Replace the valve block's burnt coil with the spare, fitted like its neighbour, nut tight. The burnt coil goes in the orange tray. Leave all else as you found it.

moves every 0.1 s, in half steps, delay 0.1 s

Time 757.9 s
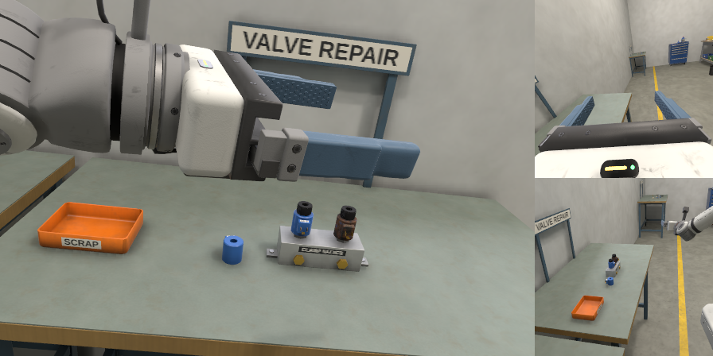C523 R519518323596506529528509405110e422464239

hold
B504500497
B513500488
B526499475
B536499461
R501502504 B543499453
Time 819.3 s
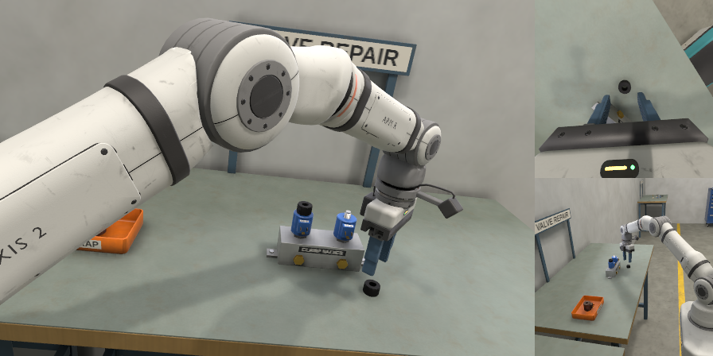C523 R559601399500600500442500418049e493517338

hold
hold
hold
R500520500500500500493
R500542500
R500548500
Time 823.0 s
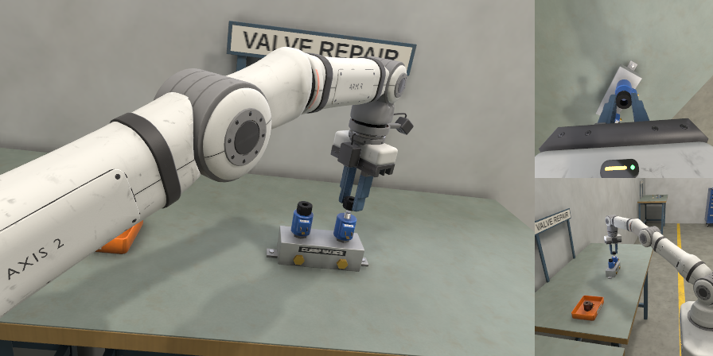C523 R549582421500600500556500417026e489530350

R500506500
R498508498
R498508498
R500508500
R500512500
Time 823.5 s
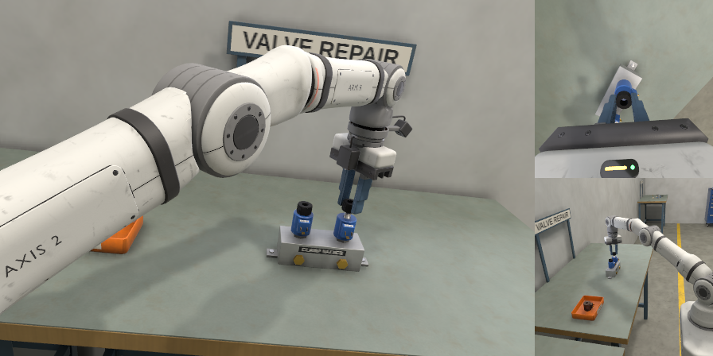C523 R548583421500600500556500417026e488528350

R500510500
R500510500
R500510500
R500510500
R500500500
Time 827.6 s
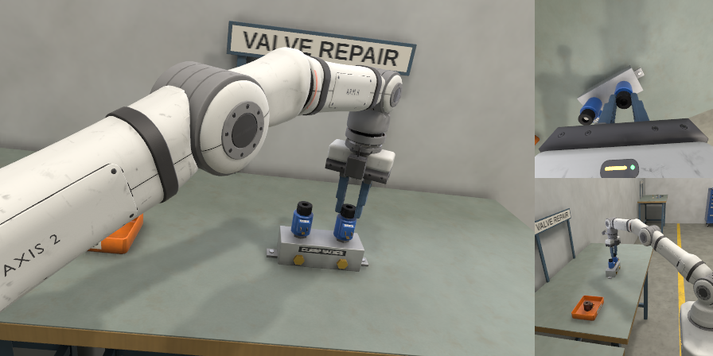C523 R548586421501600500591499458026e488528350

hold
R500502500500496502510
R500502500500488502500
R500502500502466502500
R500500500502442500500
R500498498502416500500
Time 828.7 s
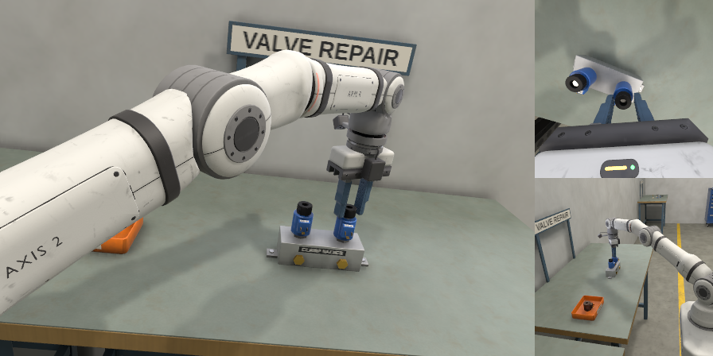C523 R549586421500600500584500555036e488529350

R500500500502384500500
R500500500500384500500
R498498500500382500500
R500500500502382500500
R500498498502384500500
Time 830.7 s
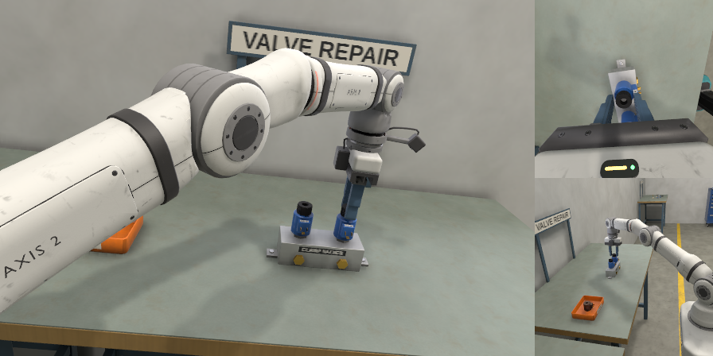C523 R548585421500600500506500400036e488529350

R500498500502428500500
R500498498500468498500
hold
R500498500500500500500
hold
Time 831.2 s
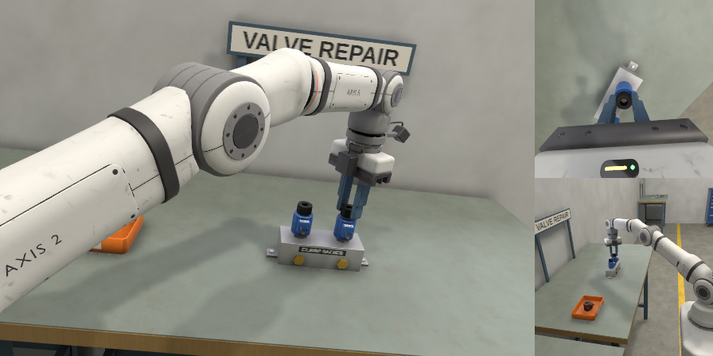C523 R548586421501600500557499418026e488528350

hold
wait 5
R500496498
hold
hold
R500498498500534500500
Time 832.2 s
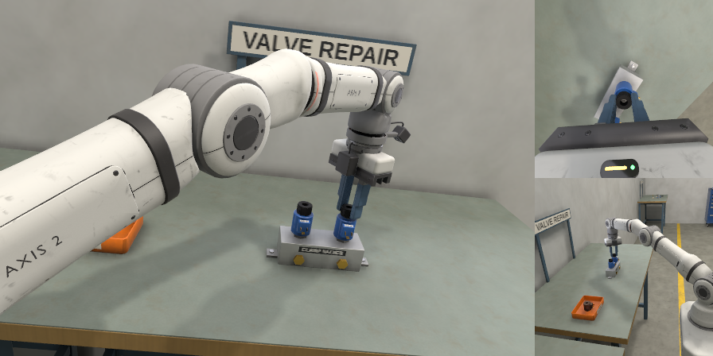C523 R548586421500600500556500417026e488529350

R500498498500568500500
R500498498500596500500
R500498500498608500500
R500498500498616502500
R500498500498616502500
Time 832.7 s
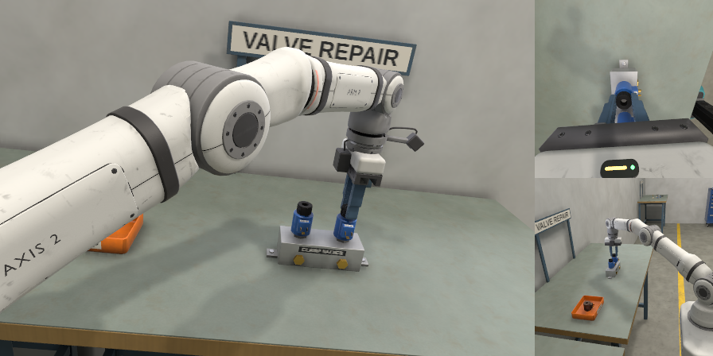C523 R548586421500600500498500400026e488528350

R500498500498616502500
R500498500498616500500
R500498500498618500500
R500498500498616502500
R500498500498616502500
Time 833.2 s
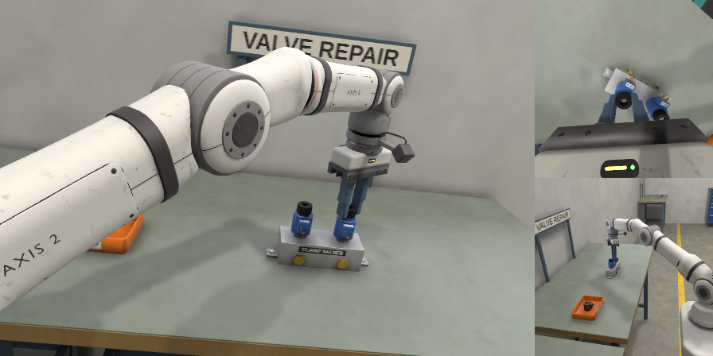C523 R548586421500600500412500452026e488528350

R500498500498616502500
R502498500500618502500
R502498500500618500500
R502498500500616500500
R502498500500616502500
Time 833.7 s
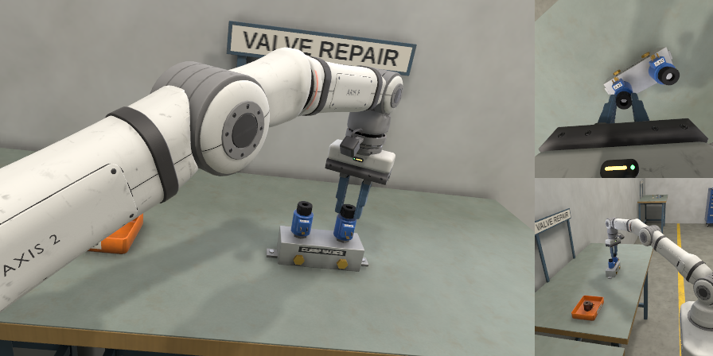C523 R548586421500600500414500552026e488528350

R502498500498616502500
R502498500498618500500
R502498500498618500500
R502498500498616500500
R502498500498616500500
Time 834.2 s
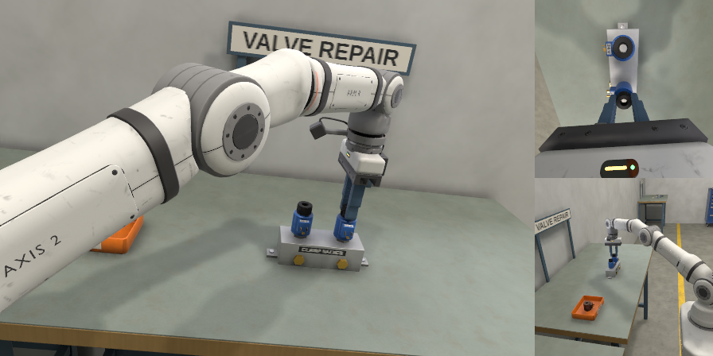C523 R548586421500600500502500600026e488528350

R502498498498616500500
R502498498498616500500
R502498498498618502500
R502498498498618502500
R502498498498616502500
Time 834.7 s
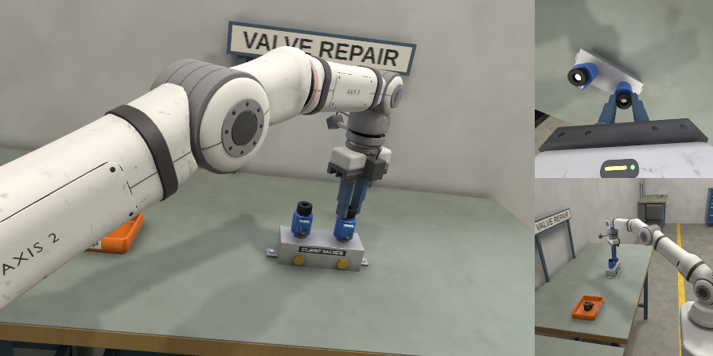C523 R548586421500600501587499549026e488528350

R502500498498616502500
R500498498498610502500
R500498498498570502500
R500498498500528502500
hold
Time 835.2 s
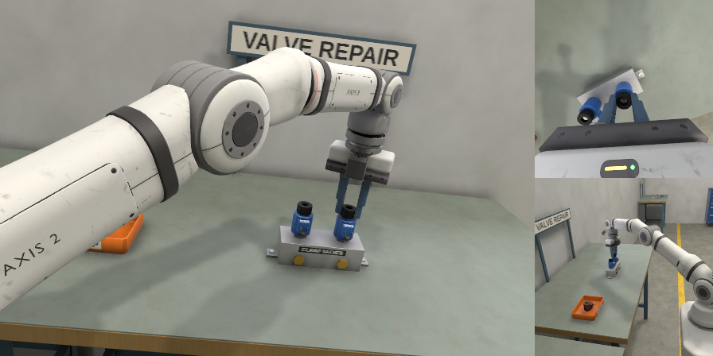C523 R548586421501600500592500460026e488528350

hold
R500498498500494500510
R500498498500488500500
R500500498500466502500
R500502500500442502500
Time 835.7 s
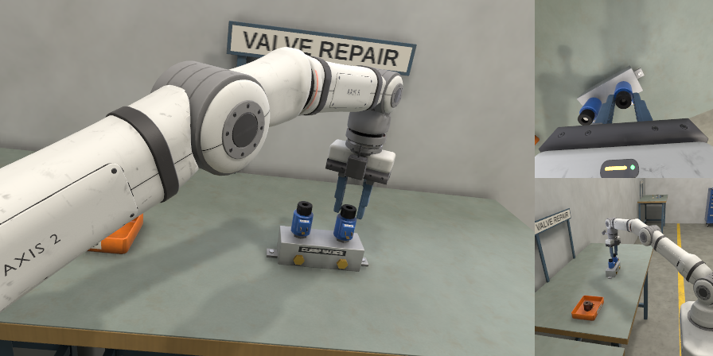C523 R549586421501600500592499461036e488528350

R500502502502414500500
R498498500502396500500
R498496498502386498500
R500500500500384498500
R500500500500384500500
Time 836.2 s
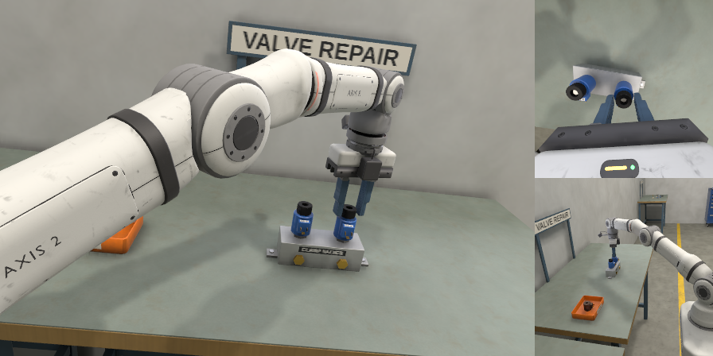C523 R548586421500600500593500536036e488528350

R500500500500384500500
R500500500502382500500
R500498500502382500500
R500500500502384500500
R500500500500384500500
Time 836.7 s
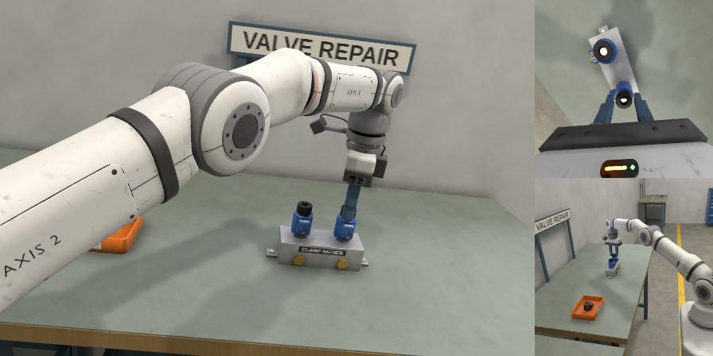C523 R548586421500600500515500599036e488528350

R500498498500384500500
R500498500502384500500
R500500500502384500500
R500498498502382498500
R500500500500382498500
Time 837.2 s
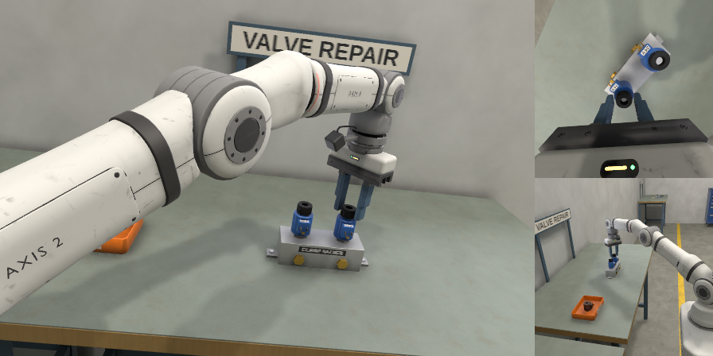C523 R549586421500600500422500563036e488529350

R500500500500384498500
R500500500500384500500
R498498500502384500500
R500500498502384500500
R500498500502384500500
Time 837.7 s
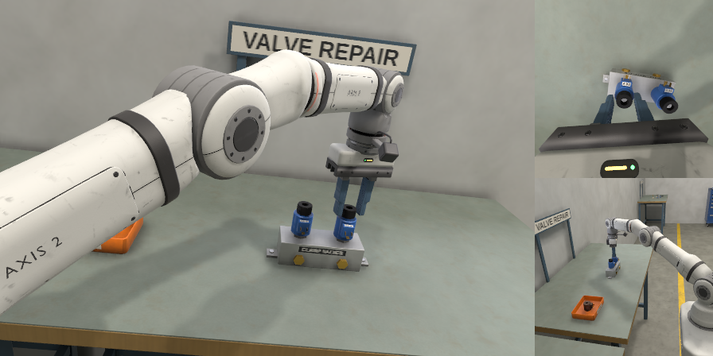C523 R548586421500600500407500464036e488529350

R500500500500382498500
R500500500500382498500
R500498500502384500500
R500500500502384500500
R500500500502384500500
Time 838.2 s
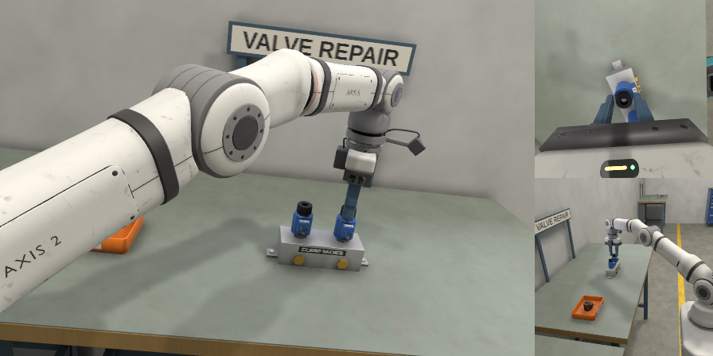C523 R548585421500600500485500401036e488529350

R500498500502390498464
R500500498500428500500
R500498498500468500500
hold
hold
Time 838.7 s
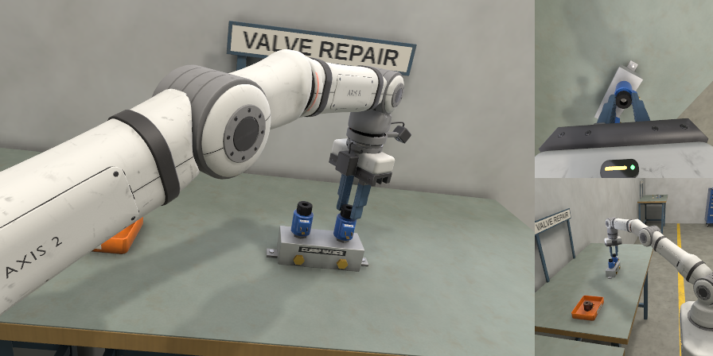C523 R548586421500600500556500417027e488529350

hold
hold
hold
R500500500500534500500
R500500500500570500500
R500500500500596500500
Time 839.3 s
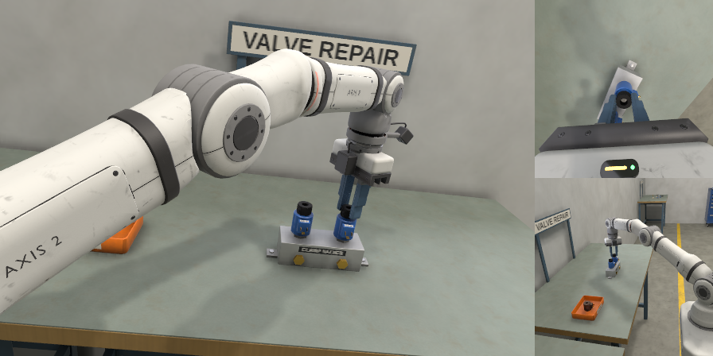C523 R548586421500600500543500410026e488529350

R500502500498608500500
R500502500498616500500
R500502500498616502500
R500502500498616502500
R500502500498616502500
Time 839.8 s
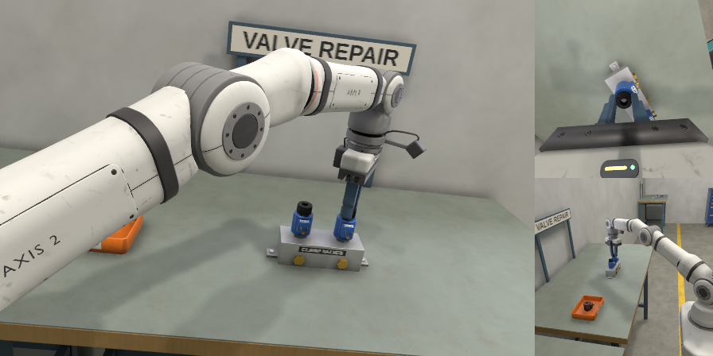C523 R548586421500600500449500414026e488528350

R500502500498618502500
R500502500498618502500
R500502500498616502500
R500502500498616502500
R500502500498616502500
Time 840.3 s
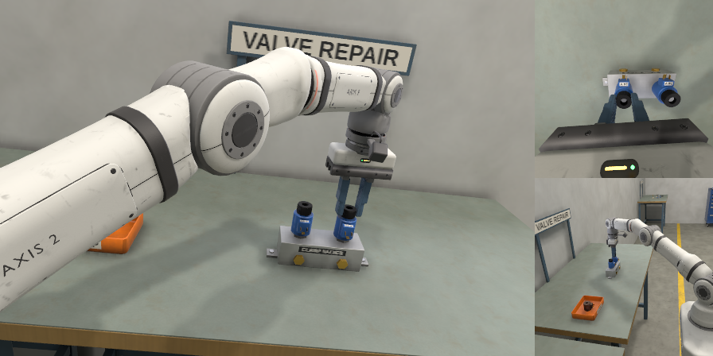C523 R548586421501600500400501502026e488528350

R502502500500618502500
R502502500500618502500
R502502500500616502500
R502502500500616502500
R502502500500616500500
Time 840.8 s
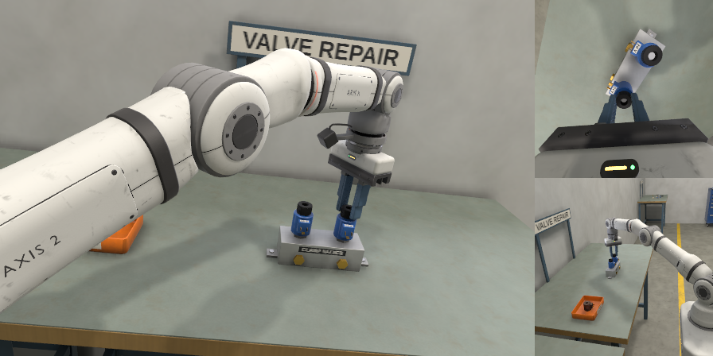C523 R548586421500600500451500587026e488528350

R502502500498618500500
R502502500498618502500
R502502500498616502500
R502502500498616500500
R502502498498616500500
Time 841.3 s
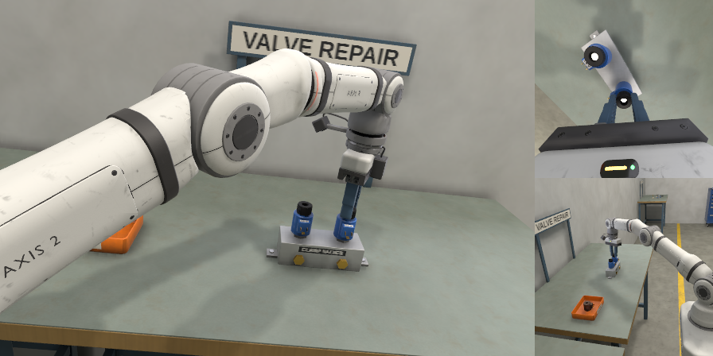C523 R548586421500600500551500586026e488528350

R502502498498618502500
R502502498498618502500
R502502498498616502500
R500502498498616502500
R500502498498610502500
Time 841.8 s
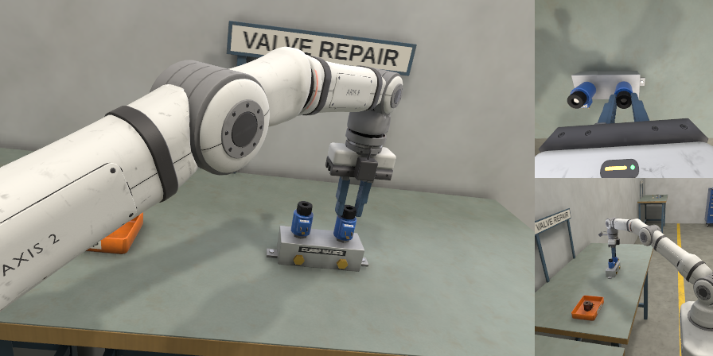C523 R548586421501600501600499499026e488528350

R500502498498570502500
R500502498500528502500
hold
hold
R500500498500494502510
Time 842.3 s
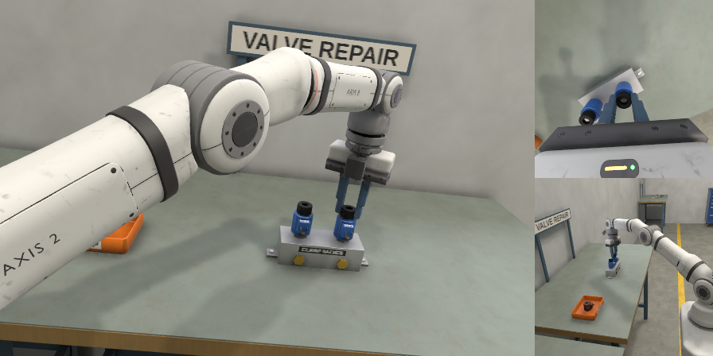C523 R548586421501600500590500457026e488528350

R500500498500488502500
R500500498500466500500
R500500500500442500500
R500500502502414500500
R500500500502394500500
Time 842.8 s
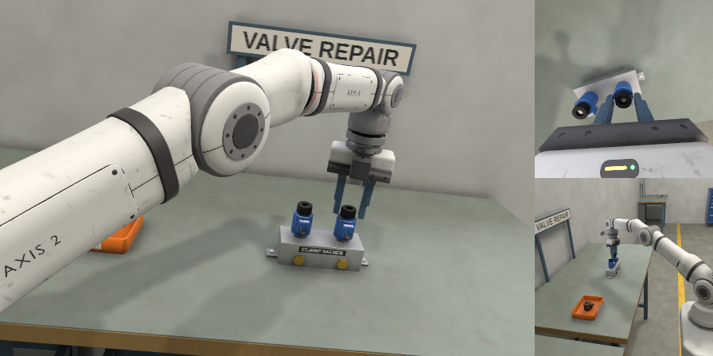C523 R548586421500600500599500486036e488528350

R500500498502386500500
R500498500500384500500
R500500500500384500500
R500500500502382500500
R498498498502382500500
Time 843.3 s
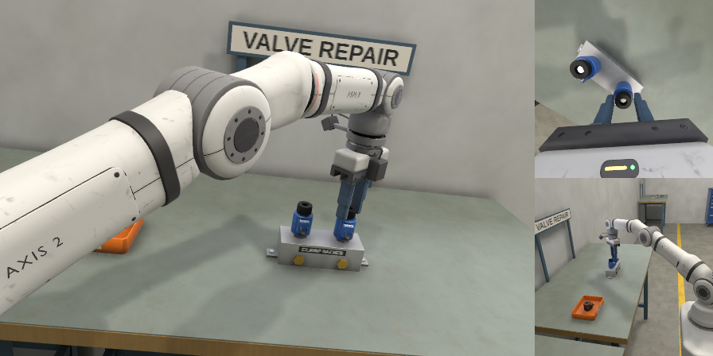C523 R549586421500600500563500578036e488529350

R500498500502384498500
R500500500500384498500
R500498500500384500500
R500500500500384500500
R500500500502384500500
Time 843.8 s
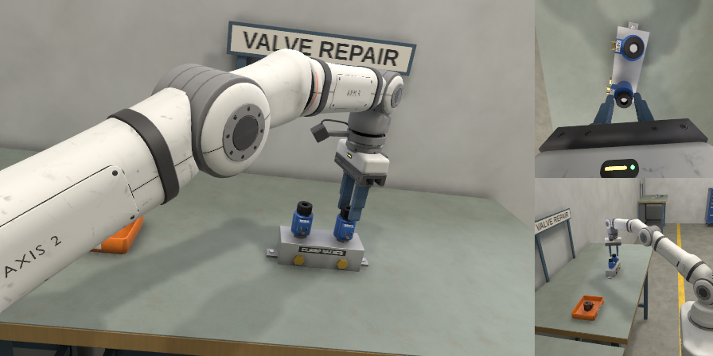C523 R548586421500600500464500593036e488529350

R498498498502382500500
R500498498502382500500
R500500500500384498500
R500500500500384498500
R500498500500384500500
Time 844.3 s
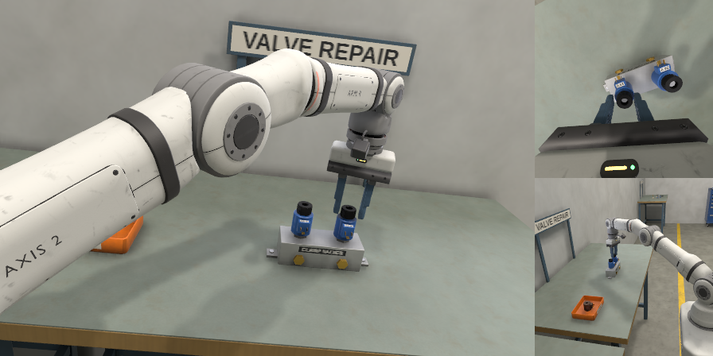C523 R548586421500600500401500516036e488528350

R500500500502384500500
R500502500502384500500
R500498500502382498500
R500498500500382498500
R500500500500384500500
